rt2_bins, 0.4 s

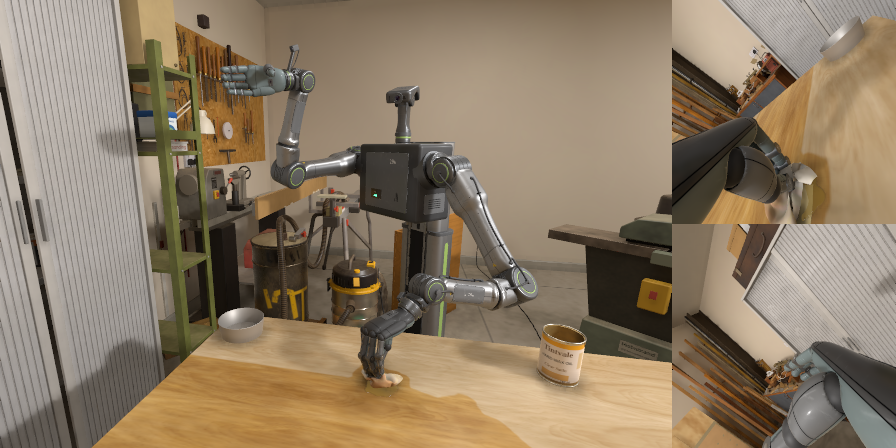R 710 58 842, 59 79 -17, 80 -60 2, 114, tips 18 -13 147, 25 124 148, 5 125 149, -15 125 145, -33 123 122. L 571 475 95, 28 14 -95, -94 26 -24, 0, tips 18 -47 149, 25 -64 151, 5 -61 149, -15 -57 145, -33 -60 130. Camera 1068 1073 645, -53 -82 -22, -84 54 0

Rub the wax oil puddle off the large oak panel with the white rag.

0 128 129 128 128 128 128 0 128 128 128 128 128 128 128 128 128 128 128 128 128 128 128 126 157 128 128 129 128 255 128 128 128 128 128 128 128 128 128 128 128 128 128 128 128
